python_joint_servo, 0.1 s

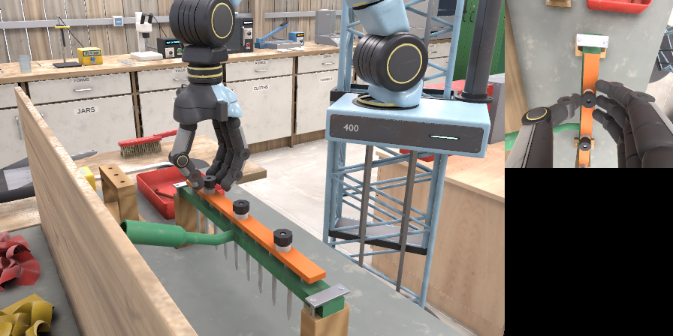R joints 51 23 28 122 -18 39 -157, 530 -245 179, 0 -1 -100, -83 56 0, 23, tips 0 -24 176, 30 19 178, 0 22 178, -30 18 178. Torso joints 524. Camera 1210 144 495, -85 -38 -36, -40 92 -1
arm.servo_j([0.896, 0.396, 0.492, 2.132, -0.306, 0.680, -2.749])
arm.gripper.move(0.023)
arm.move_thumb(0.000, -0.024, 0.176)
arm.move_index(0.030, 0.019, 0.178)
arm.move_middle(0.000, 0.022, 0.178)
arm.move_ring(-0.030, 0.018, 0.178)
torso.move(0.524)

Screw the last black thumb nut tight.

arm.servo_j([0.846, 0.383, 0.426, 2.136, -0.254, 0.665, -2.511])
arm.gripper.move(0.008)
arm.move_thumb(0.000, -0.012, 0.172)
arm.move_index(0.030, 0.015, 0.177)
arm.move_middle(0.000, 0.015, 0.176)
arm.move_ring(-0.030, 0.014, 0.176)
